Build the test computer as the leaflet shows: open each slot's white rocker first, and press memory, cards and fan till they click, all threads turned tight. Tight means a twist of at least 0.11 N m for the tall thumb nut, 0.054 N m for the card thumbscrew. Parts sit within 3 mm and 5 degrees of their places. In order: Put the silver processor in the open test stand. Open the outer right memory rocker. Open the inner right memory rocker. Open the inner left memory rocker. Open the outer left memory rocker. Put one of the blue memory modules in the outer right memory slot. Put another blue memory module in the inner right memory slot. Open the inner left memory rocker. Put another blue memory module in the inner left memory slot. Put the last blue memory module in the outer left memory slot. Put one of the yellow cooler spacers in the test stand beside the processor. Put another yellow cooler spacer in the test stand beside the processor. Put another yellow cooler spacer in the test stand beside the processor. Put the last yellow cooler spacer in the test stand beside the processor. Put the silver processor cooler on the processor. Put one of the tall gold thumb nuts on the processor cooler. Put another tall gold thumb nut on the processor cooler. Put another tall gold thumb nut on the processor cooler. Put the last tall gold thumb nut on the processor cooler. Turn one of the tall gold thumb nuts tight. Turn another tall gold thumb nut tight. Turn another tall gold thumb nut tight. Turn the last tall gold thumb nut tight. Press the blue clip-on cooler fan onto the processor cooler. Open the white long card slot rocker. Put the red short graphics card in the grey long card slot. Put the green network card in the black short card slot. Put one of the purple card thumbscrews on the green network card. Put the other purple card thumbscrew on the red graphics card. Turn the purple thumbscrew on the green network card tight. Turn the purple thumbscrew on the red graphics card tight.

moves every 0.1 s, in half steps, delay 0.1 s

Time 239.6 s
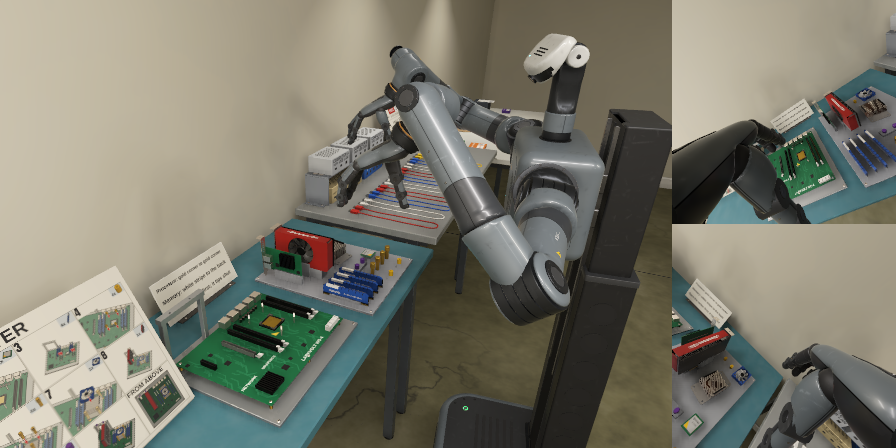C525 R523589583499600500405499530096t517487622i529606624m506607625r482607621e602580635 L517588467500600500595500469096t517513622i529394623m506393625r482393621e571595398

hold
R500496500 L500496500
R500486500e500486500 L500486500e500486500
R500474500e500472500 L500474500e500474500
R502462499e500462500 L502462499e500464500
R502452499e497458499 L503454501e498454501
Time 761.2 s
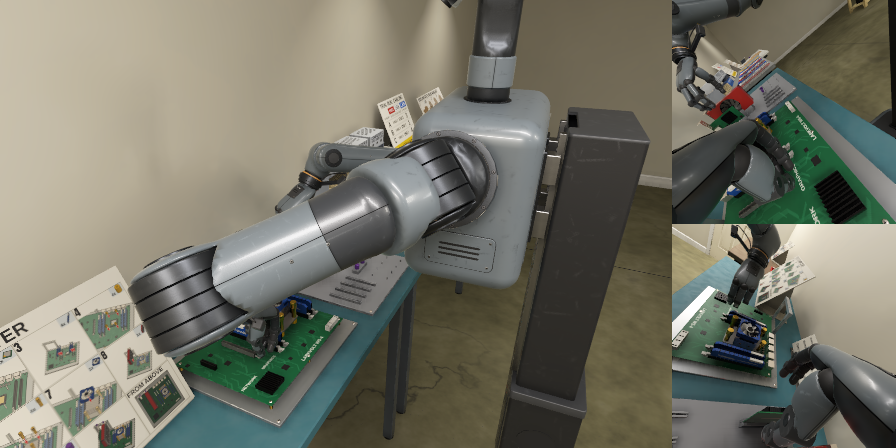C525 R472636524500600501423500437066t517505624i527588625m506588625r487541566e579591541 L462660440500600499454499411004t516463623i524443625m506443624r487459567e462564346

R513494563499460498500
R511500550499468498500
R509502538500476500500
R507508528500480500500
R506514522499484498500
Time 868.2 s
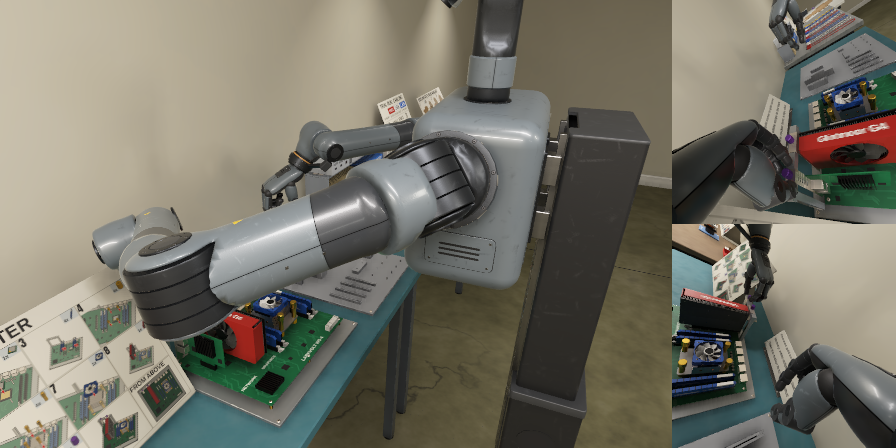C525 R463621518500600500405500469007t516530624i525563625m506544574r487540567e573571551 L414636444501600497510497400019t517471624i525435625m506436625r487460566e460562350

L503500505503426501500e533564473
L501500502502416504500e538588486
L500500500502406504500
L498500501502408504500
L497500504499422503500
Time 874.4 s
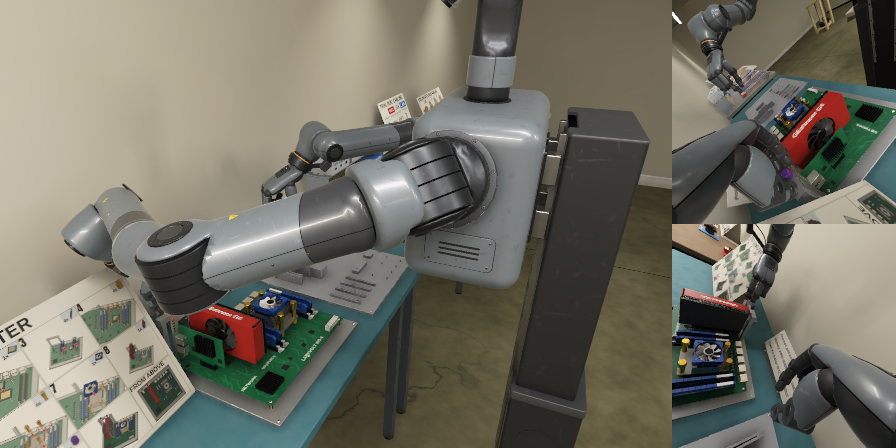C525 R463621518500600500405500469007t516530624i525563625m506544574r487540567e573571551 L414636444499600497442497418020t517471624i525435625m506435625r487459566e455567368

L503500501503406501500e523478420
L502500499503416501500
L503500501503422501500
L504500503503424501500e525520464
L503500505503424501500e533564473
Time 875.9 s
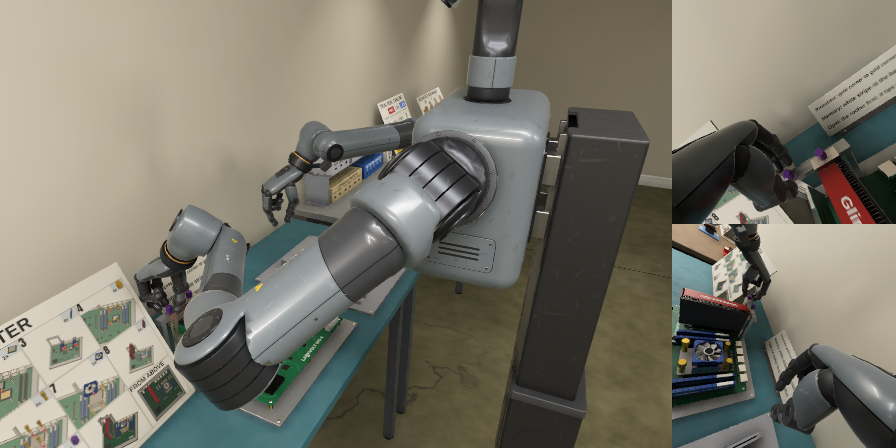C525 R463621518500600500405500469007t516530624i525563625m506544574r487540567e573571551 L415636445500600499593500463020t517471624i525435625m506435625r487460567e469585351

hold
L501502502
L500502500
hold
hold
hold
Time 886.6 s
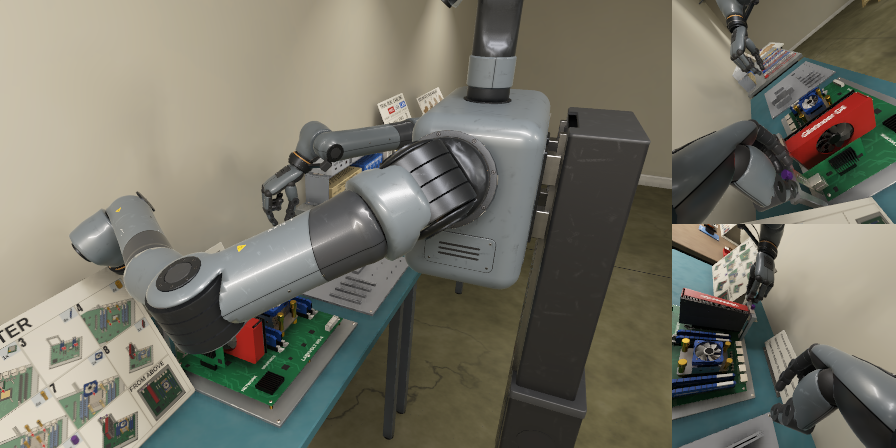C525 R463621518500600500405500469007t516530624i525563625m506544574r487540567e573571551 L414637445500600497467498405019t517471624i525435625m506435624r487460566e460575358

L504500503501408502500e544540449
L502500504504406503500e548564470
L501500502504404503500
L499498503502400504500
L500500504499406503500
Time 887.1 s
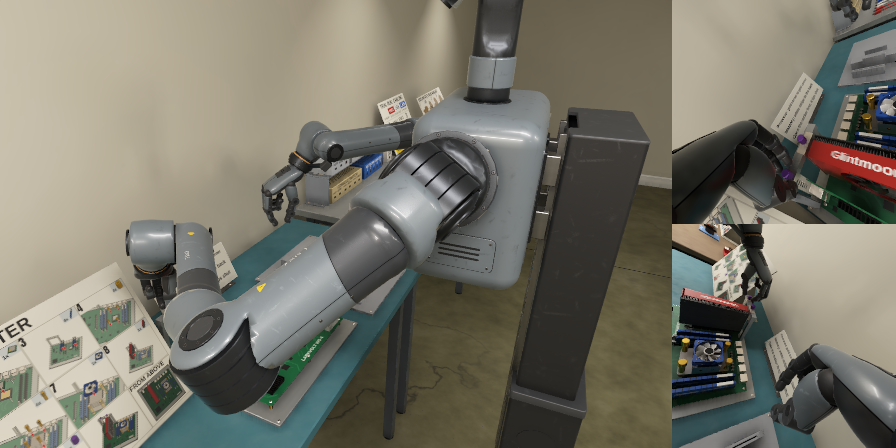C525 R463621518500600500405500469007t516530624i525563625m506544574r487540567e573571551 L415637445501600498554498416019t517471624i525436625m506435624r487460566e470584346

L499500503499418503500
L498500501499444503500
L500500500499474503500
hold
hold
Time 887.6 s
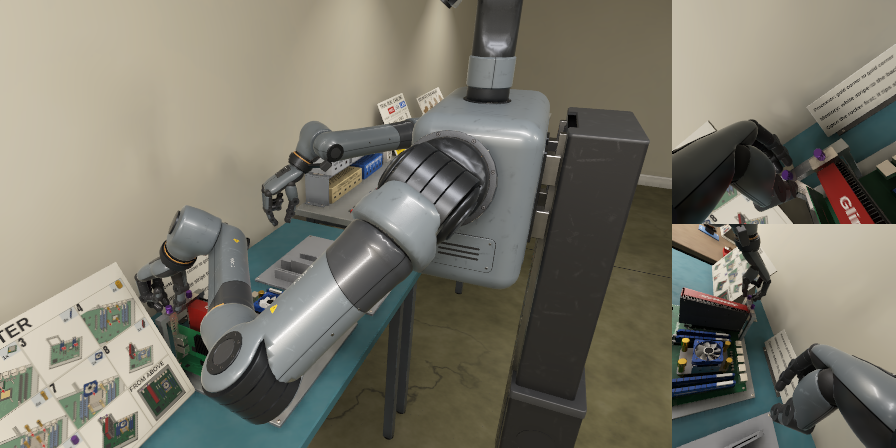C525 R463621519500600500405500469007t516530624i525563625m506544574r487540567e573571551 L415636446500600499593499462019t517471624i525436625m506435624r487460566e474594353

hold
Li500502500
Lt500495500i499506500m500505500
L501502502i499506500
L500504500500502500500t500495500i499507499m500505500
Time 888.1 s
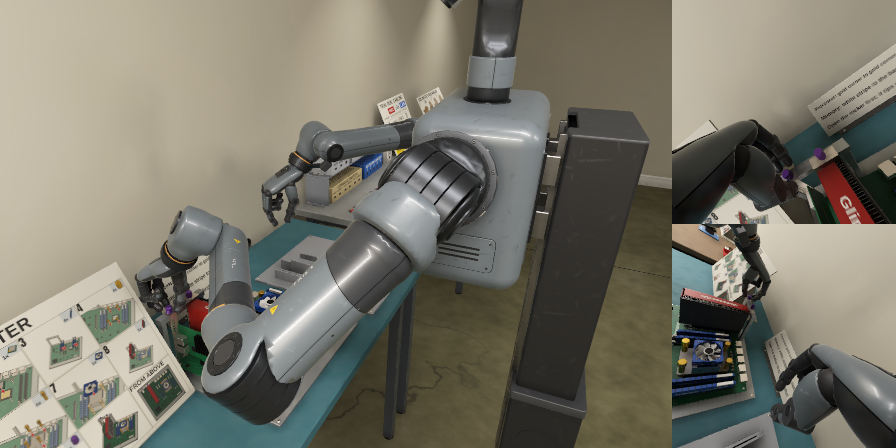C525 R463621518500600500405500469007t516530624i525563625m506544574r487540567e573571551 L415636446500600498593499462017t517471624i525438625m506436625r487460566e474594353

L500502500500504500500t500496500i499507499m500505500
L500500500500506500500t500496500i500504500m500505500
L500500500500510500500t500496500i500501500m500505500
L501500497500518500500t500497499i500502499m500501499
L501500497502528499500t501491497i500505498m500503498r500500498
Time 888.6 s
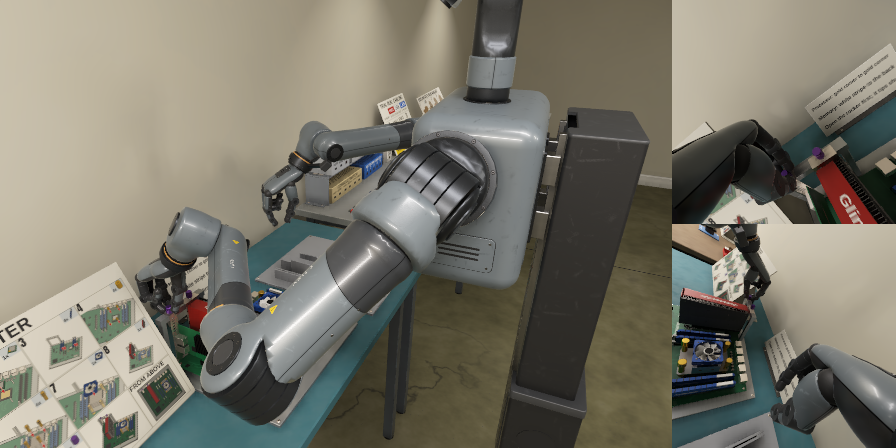C525 R463621518500600500405500469007t516530624i525563625m506544574r487540567e573571551 L415637446500600498591499458006t517466624i524444625m506443625r487460566e474594353

L502502499500558500500t501489496i499507497m500504497r500500497
L501502497499586498500
L499500498499596498500m500505498r500500497
L499500498502596499500t501488496i499507497m500506497r500500497
L498500496502594499500t501487495i499508497m500507497
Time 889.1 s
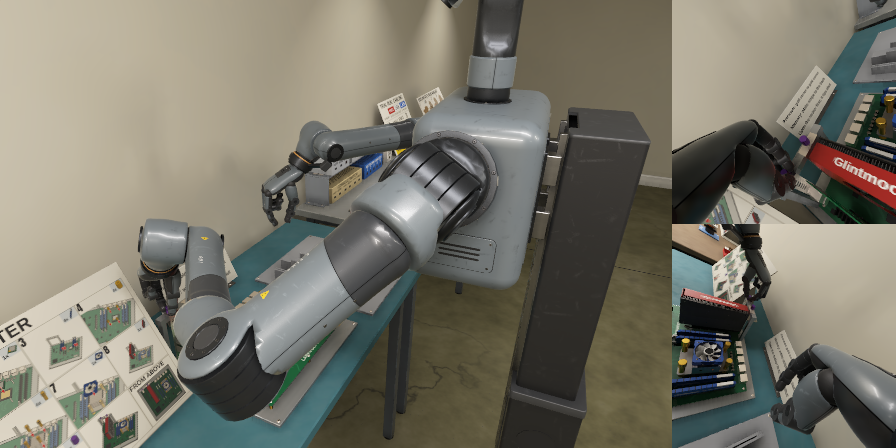C525 R463621518500600500405500469007t516530624i525563625m506544574r487540567e573571551 L415637445500600498551498414003t517464623i524444624m506443624r487460563e470583347

L496500497499592498500r500500497
L497500499499596498500
L497498499501600497500r500499497
L497498499501602497500
L498498501500604500500
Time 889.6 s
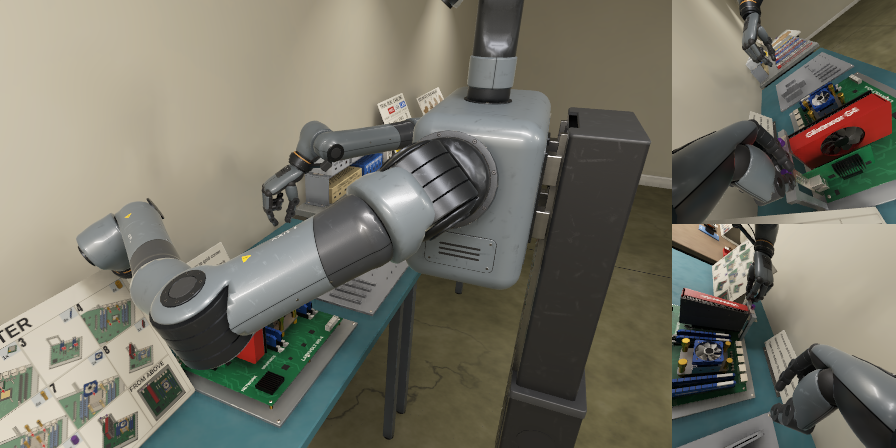C525 R463621518500600500405500469007t516530624i525563625m506544574r487540567e573571551 L415637445500600499464499407003t518463623i524445624m506443624r487459559e461577359

L498498501498604501500r500499499
L498498501497604499500
L499498503497604499500
L499498503498602501500
L501498502498594501500
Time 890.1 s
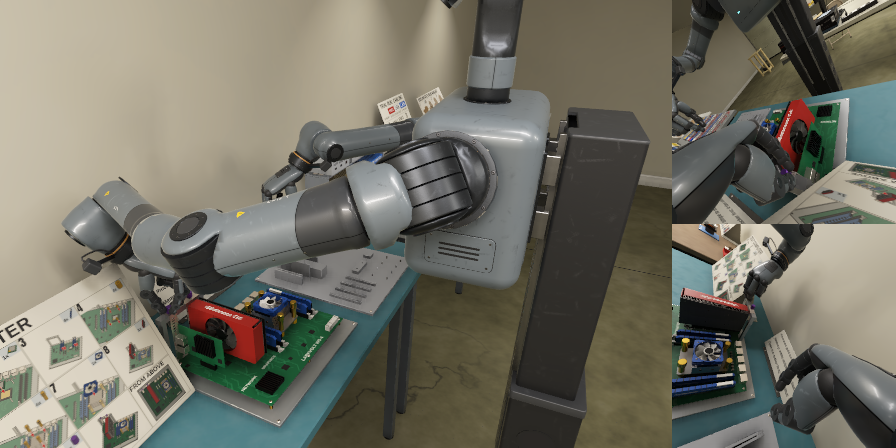C525 R463621518500600500405500469007t516530624i525563625m506544574r487540567e573571551 L414637445500600500403500478003t518463623i524444624m506443624r487458557e455572389

L501496502498584501500
L501496502496558500500
hold
L503496501498506501500
hold
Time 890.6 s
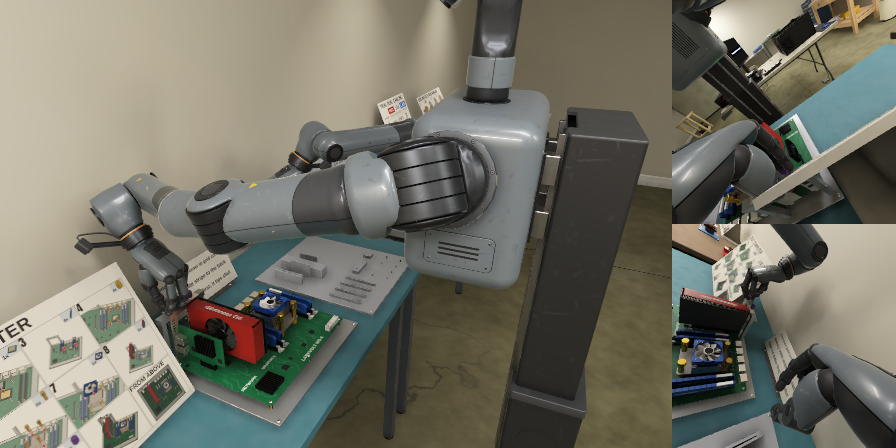C525 R463621518500600500405500469007t516530624i525563625m506544574r487540567e573571551 L413637445500600499407501538003t518464623i524445624m506444624r487458557e458568406

Lt499488497i499507498m500505498r500499499
Lt499490497i500506498m500504498
Lt500495499i500503499m500502499
L501498502500496500500t501500500i500500499m500500499r500501501
L501498502500494500500t500501500i500499500m500499500
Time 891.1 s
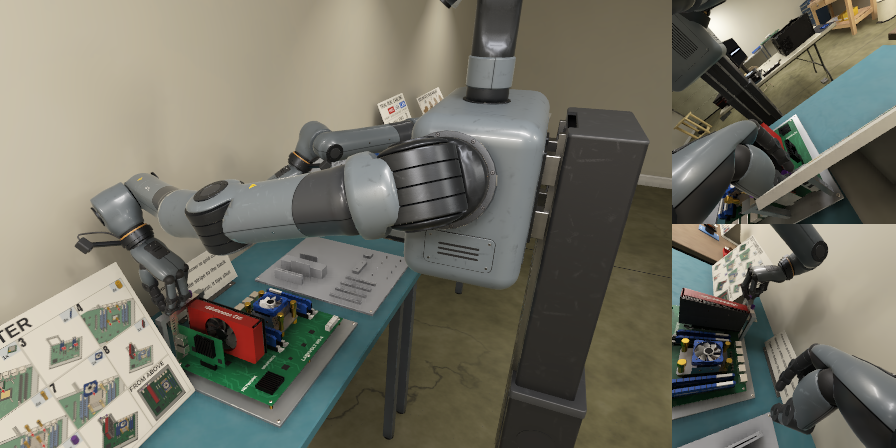C525 R463621518500600500405500469007t516530624i525563625m506544574r487540567e573571551 L414636445500600499408501538003t517464623i524445625m506443624r486457556e458569405

L502496499500492500500t500501500i500498500m500499500
L502496499500486500500t500502499i500498500m500498500
L500496500500478500500t500503499i500497500m500497500
L502498499500454500500t500506500i501493500m500494500r500501504e489500463
L502500499501424502500t499504500r500501505
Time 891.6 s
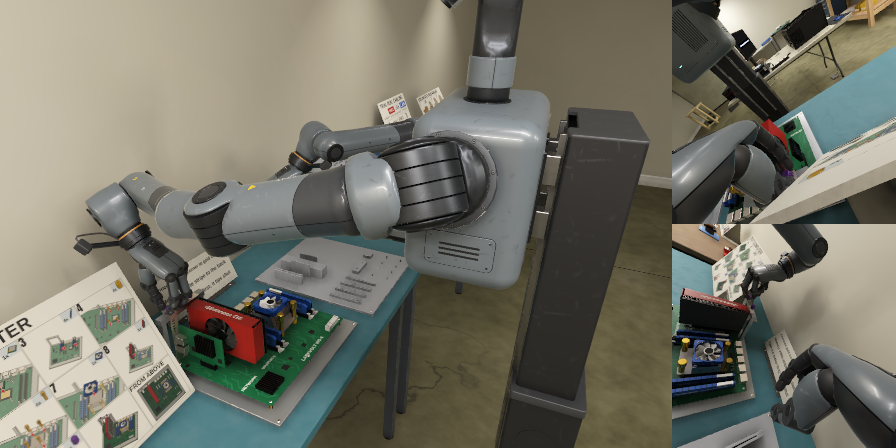C525 R463621518500600500405500469007t516530624i525563625m506544574r487540567e573571551 L414636445500600498404500527010t518467623i525441625m506441624r487458557e458569404

L500502496501404502500r500501505
L502500495502396499500r500501505
L502500495502396499500r500501504e507526378
L502500499502398499500r500500503
L503500501502398499500t500500501r500500502
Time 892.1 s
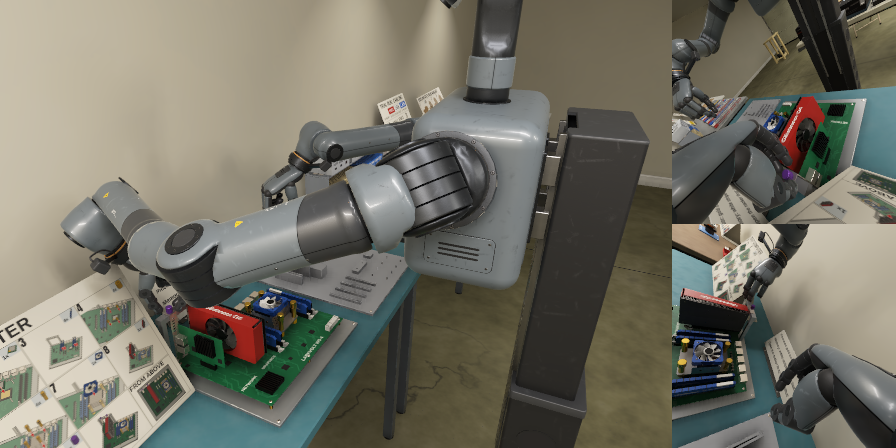C525 R463621518500600500405500469007t516530624i525563625m506544574r487540567e573571551 L414636445499600498417498445019t517471623i525435625m506436624r487460565e456574377

L503500501503396501500
L502500499503398501500e533502404
L504500498503400501500
L504502500503402501500e544534445
L504502503503404501500e555570471
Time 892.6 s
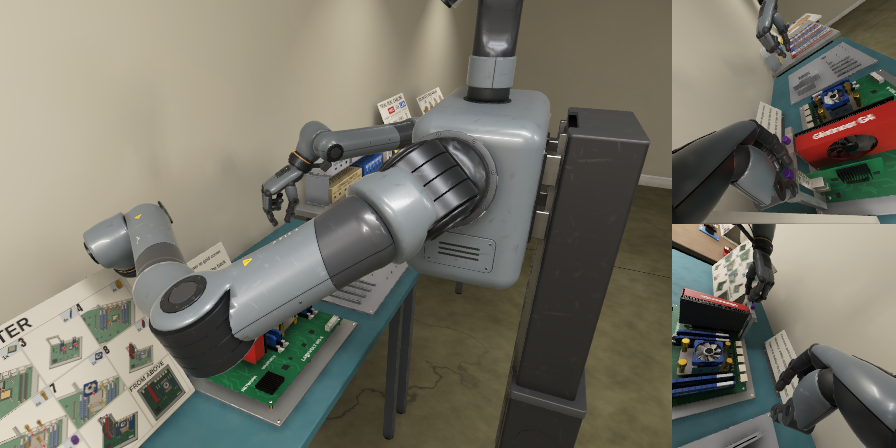C525 R463621518500600500405500469007t516530624i525563625m506544574r487540567e573571551 L414636445500600497498497400019t517471624i525435625m506436624r487460567e464576351

L502500504501402502500
L499500503501398502500
L499500503502402504500
L499500503500414504500
L501500502499438503500
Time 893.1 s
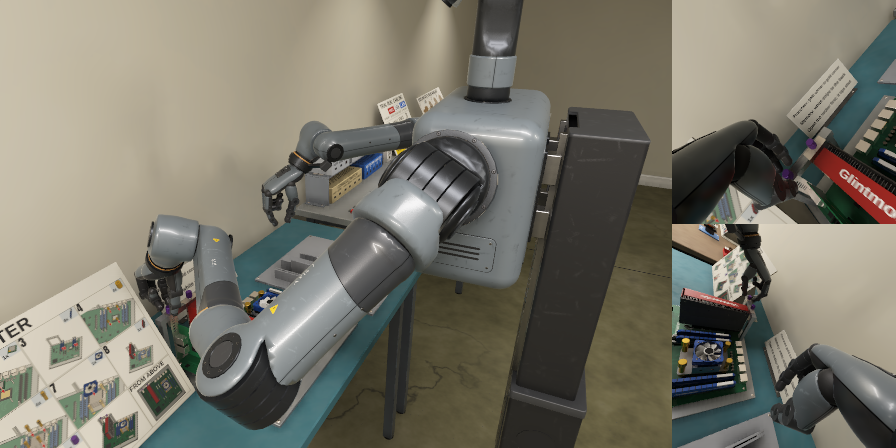C525 R463621518500600500405500469007t516530624i525563625m506544574r487540567e573571551 L415636445501600499578499438019t517471624i525435625m506436624r487460567e475593350

L500500500498470501500
hold
hold
hold
hold
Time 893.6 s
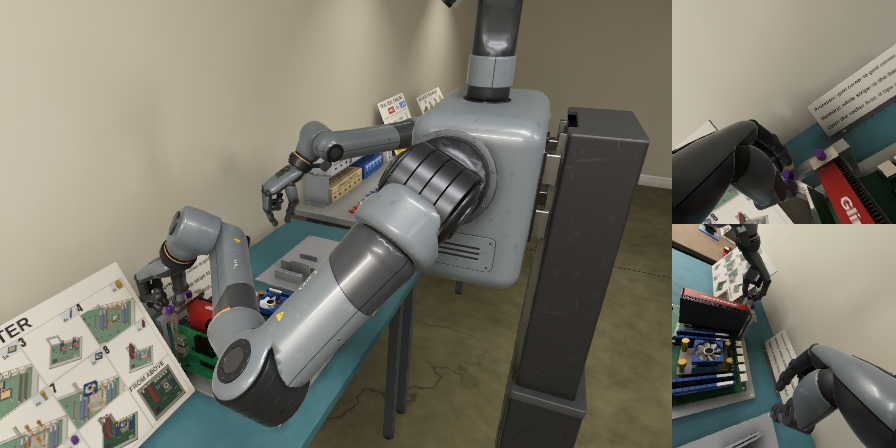C525 R463621518500600500405500469007t516530624i525563625m506544574r487540567e573571551 L415636446500600499593499462019t517471624i525435625m506436624r487460567e477597355

L501502502t500494500i500505500m500505500
L503504501
Lt500494500i500505500m500505500
L500502500500504500500t500494500i500505500m500505500
L500502500500512500500t500494500i500505500m500505500
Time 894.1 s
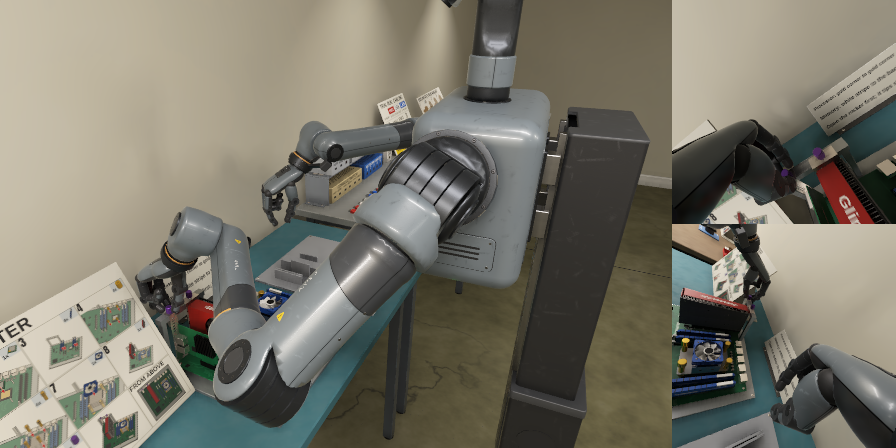C525 R463621518500600500405500469007t516530624i525563625m506544574r487540567e573571551 L415637446500600499592499462009t517466624i525440625m506440624r487460567e477598355

L499502498500522500500t500499499i499505500m500500499
L499502498500538500500t500493498i500502499m500502499
L499502498500554500500t501485494i500506497m500506497r500499498
L499500498502560499500t502476491i499509496m500510496r500500497
L499500498502560499500t503475490i499511496m500511495
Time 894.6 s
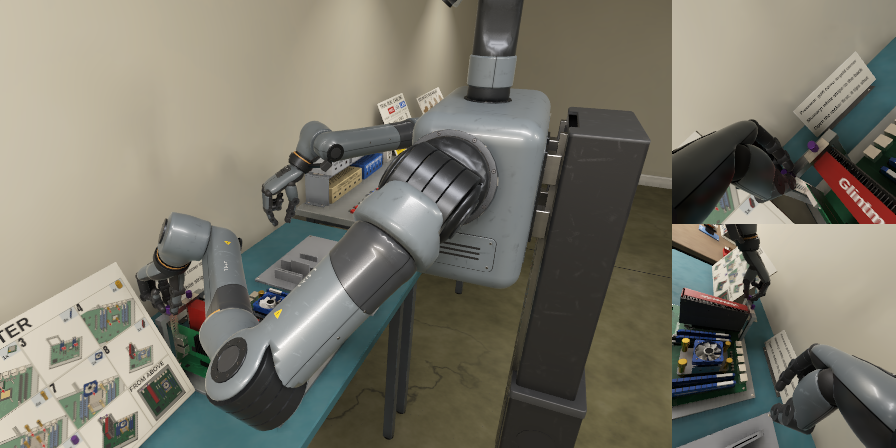C525 R463621518500600500405500469007t516530624i525563625m506544574r487540567e573571551 L415637446500600498578499437004t517464624i524443625m506443624r487460566e475593350

L499498498500562500500r500500497
L497498499500562500500r500500497
L498500501500560500500t502477490m500512494r500500497
L498500501500560500500r500500497
L497498499501562497500
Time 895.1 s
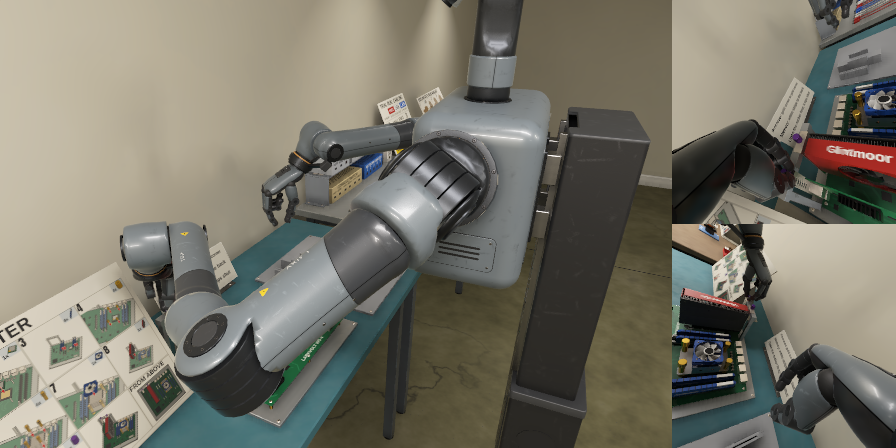C525 R463621518500600500405500469007t516530624i525563625m506544574r487540567e573571551 L415637445500600499531499405002t517462624i524444624m506443624r487460561e470583347

L498498501499562498500r500499497
L498500501500562500500
L500498500500560500500
L501498502499554498500r500499499
L501498502499544498500
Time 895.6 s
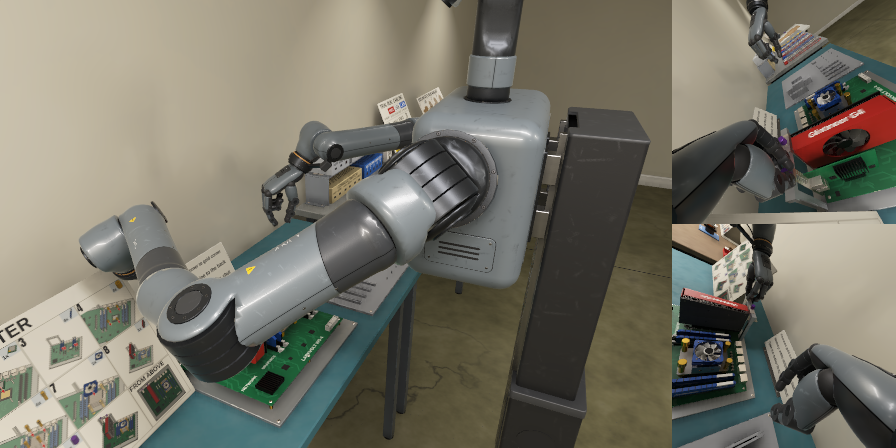C525 R463621518500600500405500469007t516530624i525563625m506544574r487540567e573571551 L414637444500600499474499403002t518461623i524443625m506443624r487459558e463580356

L503498501500526500500
Lt499478491i499512495m500510495r500499499
hold
hold
Lt499488496i500506498m500505498
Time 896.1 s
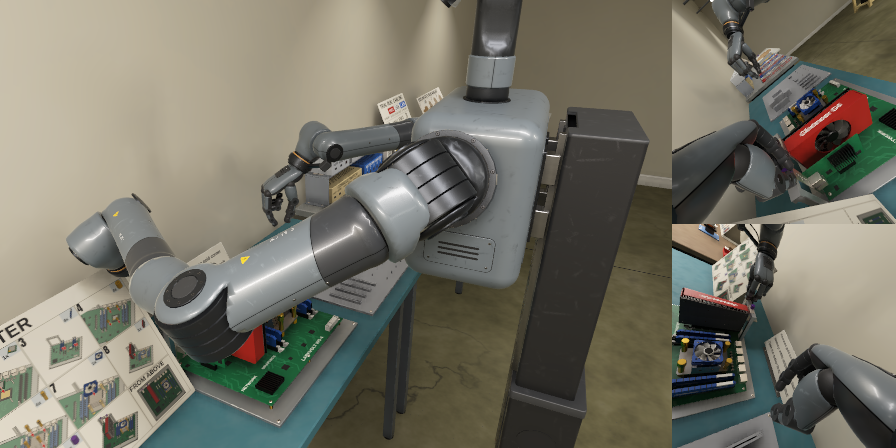C525 R463621518500600500405500469007t516530624i525563625m506544574r487540567e573571551 L414637445500600499454499411001t519462624i524443625m506444624r486457556e461579362

L503498501500496500500t501500500i500500501m500501500r500501501
L503498501499492498500t500501500i500499500m500499500
L503496501499490498500t500501500i500498500m500498500
L503496501500484500500t499501499i500498499m500497499
L502496499501470502500t500501500i500497500m500497500
L502498499498438501500t499506499i501494500m500492500r500501503
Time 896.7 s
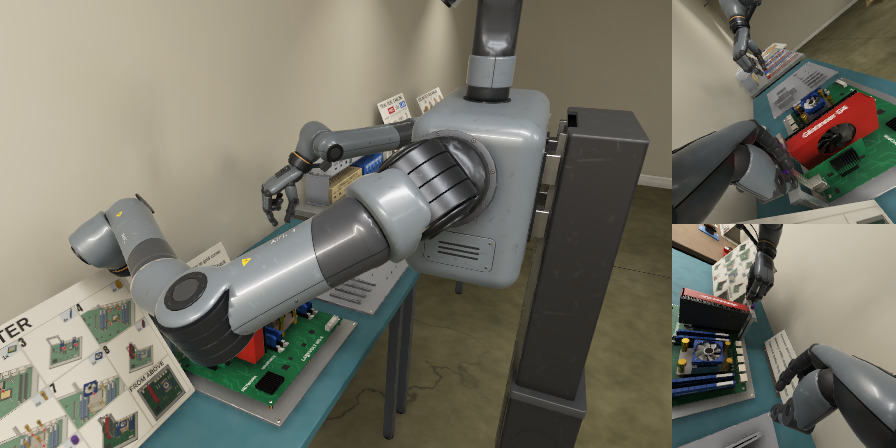C525 R463621518500600500405500469007t516530624i525563625m506544574r487540567e573571551 L414637445501600499462499408007t520465624i525441625m506442624r487458557e462579360

L502500499498410501500t498507499m500495500r500501505e536520442
L503500501500400500500t498505500r500501505e545538451
L501498502503400501500i500499500r500501506
L500498504502398504500
L500500504501396502500t499499500m500500501r500500503e537564517
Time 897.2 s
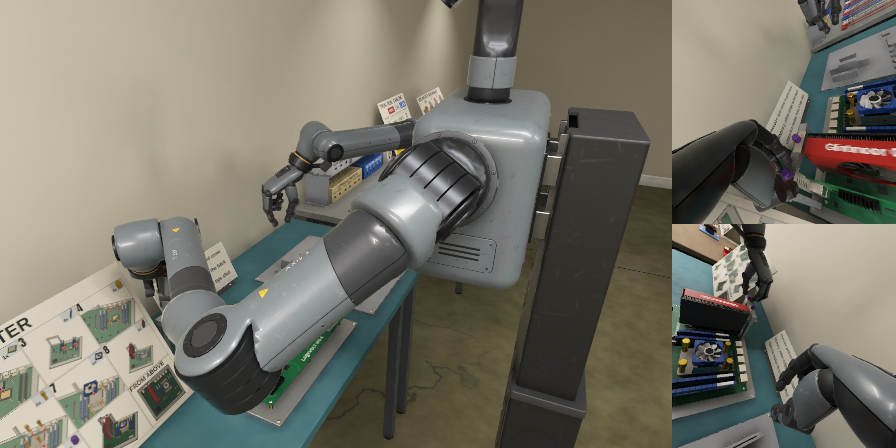C525 R463621518500600500405500469007t516530624i525563625m506544574r487540567e573571551 L415636445501600498538498408020t518472624i525435625m506436624r487460563e471586348

L500500504501404502500
L499500503499418503500r500500501
L500500500499448503500
hold
L499502498498496501500
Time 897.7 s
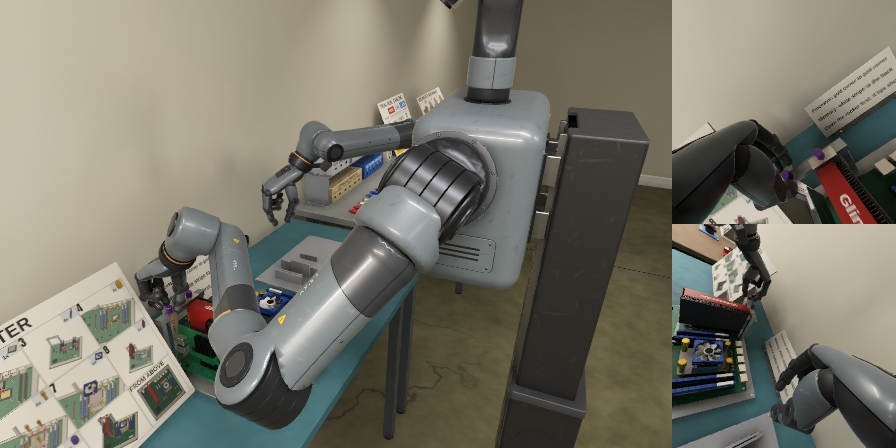C525 R463621519500600500405500469007t516530624i525563625m506544574r487540567e573571551 L415636446500600500592500461019t517471624i525435625m506436625r487460566e477599355

hold
hold
hold
Lt500495500i500505500m500505500
L502502499m500506500
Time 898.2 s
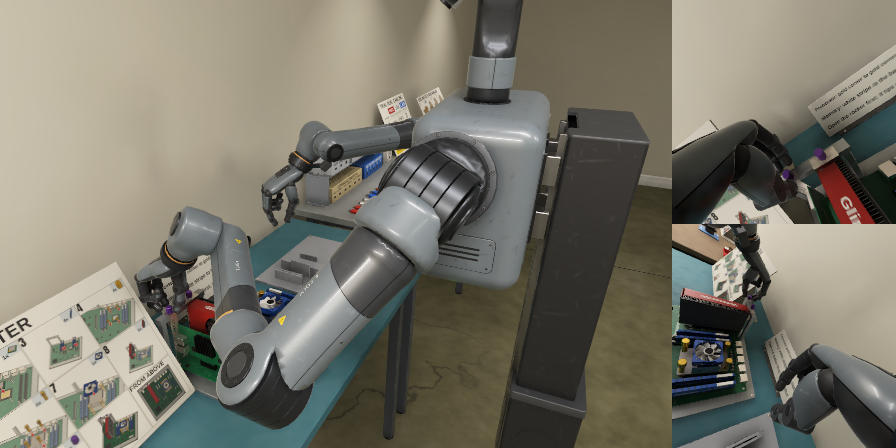C525 R463621518500600500405500469007t516530624i525563625m506544574r487540567e573571551 L415636446500600499593500462019t517471624i525435625m506436625r487460567e477599356

L502504499500502500500t500495500i499506500m500506500
L500504500500504500500t500495500i499506500m500506500
L500502500500512500500t500495500i499506500m500506500
L502500499500522500500t500499499i500502499m500502499
L502500499500538500500t501491497i500505498m500505497r500500499
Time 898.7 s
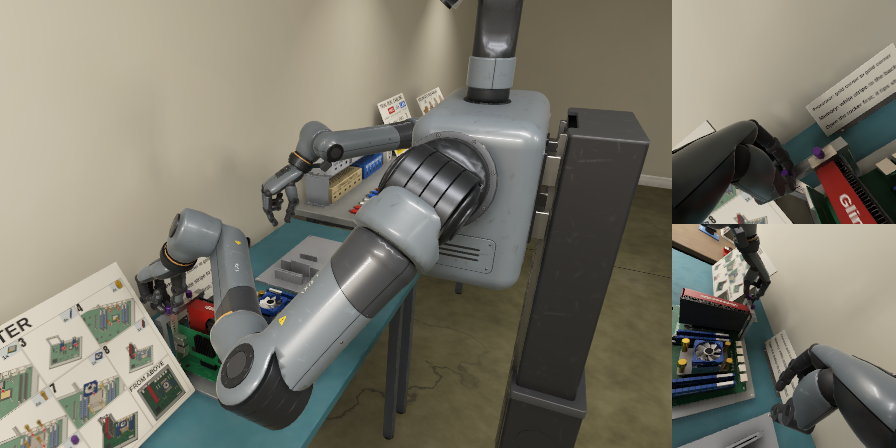C525 R463621518500600500405500469007t516530624i525563625m506544574r487540567e573571551 L415637446500600499591500458006t517465624i524442625m506443626r487460567e477599355

L501500497499554498500t502482493i499509496m500508495r500500497
L501500497500560500500t503477491i499512495m500511494
L500498500502560499500t502481493i499511496m500510495r500500497
L500498500502560499500t501480492i499512495m500510495r500500497
L500498500500562500500r500500497
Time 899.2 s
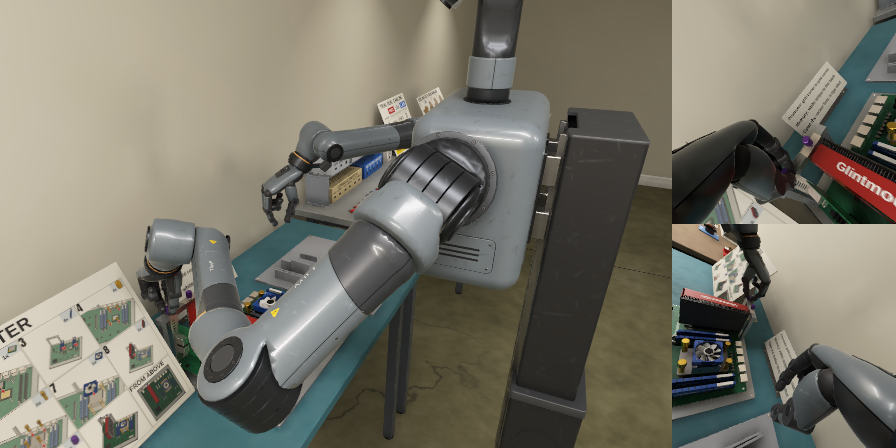C525 R463621518500600500405500469007t516530624i525563625m506544574r487540567e573571551 L415637445500600499561499421002t519462623i524443625m506445624r487460564e474591348

L502498499500562500500t498480492r500500497
L502498499500562500500r500500497
L503498501499562498500
L503498501499562498500t497482492i499514495r500499498
L503498501500562500500t495485494i499513495m500506497r500499498
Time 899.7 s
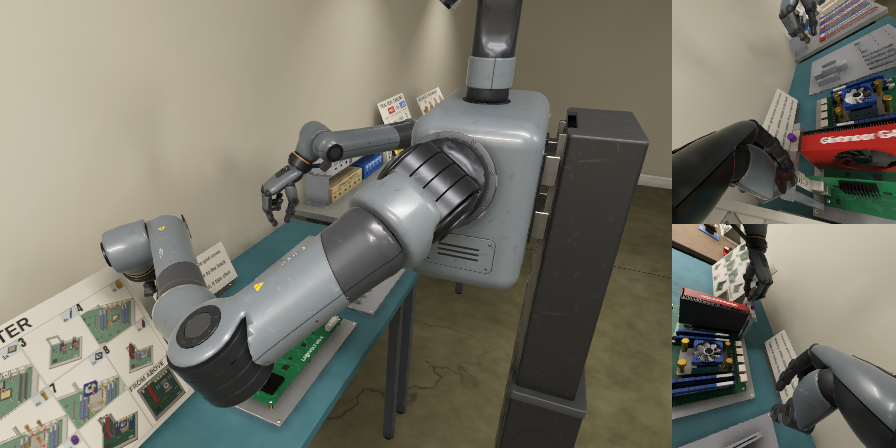C525 R463621518500600500405500469007t516530624i525563625m506544574r487540567e573571551 L414637445500600499508499400000t521461623i524442625m506447624r487460559e467582350

L503496501500560500500t495483493i499514495
L504496500500554500500t494483492i499515494r500499499
L505496502500544500500t493483492r500498499
L505496502500526500500t493483492
hold
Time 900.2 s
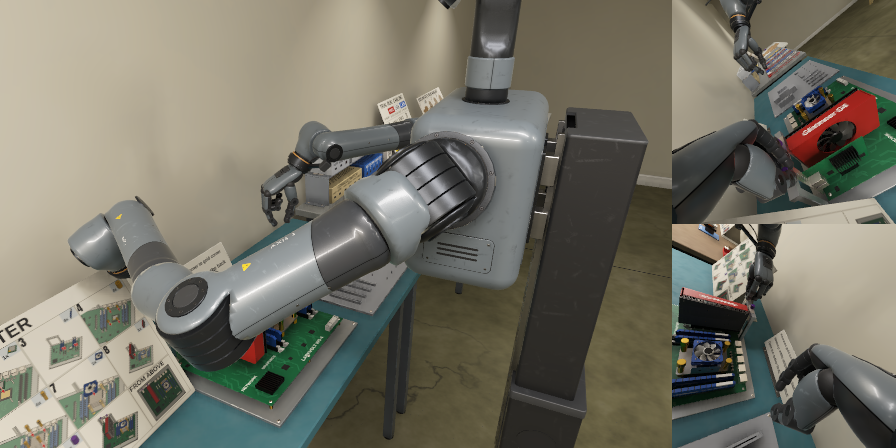C525 R463621518500600500405500469007t516530624i525563625m506544574r487540567e573571551 L414637445500600499458500409000t521460622i525441625m506449623r487458557e462580361

L505496502498502501500
Lt492483492m500502498
Lt495487495i499512496m500501499
Lt498496499i500504499
Lt501500500i500499500m500499500
Lt500501500i500499500m500498500
Lt500501500i500498500m500497500
Lt499502499i500498499m500496500
